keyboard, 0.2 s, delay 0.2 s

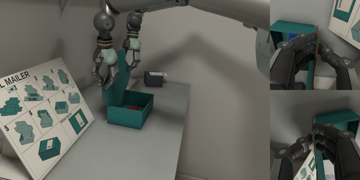R -11 283 1155, -5 99 -13, 93 0 -38, 0, tips 0 -10 144, 23 6 146, 0 6 145, -23 6 147. L -97 284 871, 3 99 12, -98 0 22, 0, tips 0 10 145, 23 -5 146, 0 -6 147, -23 -7 146. Base. Camera 1325, 2 33 94, 100 -7 0

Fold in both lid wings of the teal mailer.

R> d8 s6 e11 index 0 2 0 ring 0 -1 -1 L> d9 f1 q11
